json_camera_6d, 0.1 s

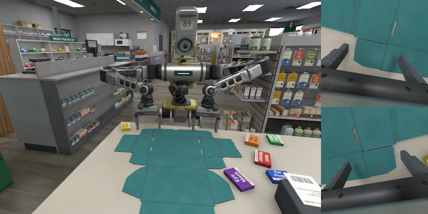R -66 112 879, 4 98 17, -99 3 10, 110. L 238 120 856, -6 98 18, -100 -7 5, 110. Base. Camera 446, 0 -94 -35
{"right": {"position": [-0.066, 0.112, 0.879], "rotation": [-0.091, 0.177, -0.980, -0.995, 0.026, 0.097], "gripper": 0.110}, "left": {"position": [0.238, 0.120, 0.856], "rotation": [-0.067, 0.177, -0.982, -0.996, -0.074, 0.055], "gripper": 0.110}, "base": [0.000, 0.000, 0.000]}

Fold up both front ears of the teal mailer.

{"right": {"position": [-0.066, 0.129, 0.885], "rotation": [-0.091, 0.175, -0.980, -0.995, 0.026, 0.097], "gripper": 0.110}, "left": {"position": [0.238, 0.137, 0.862], "rotation": [-0.066, 0.178, -0.982, -0.996, -0.074, 0.053], "gripper": 0.110}, "base": [0.000, 0.000, 0.000]}
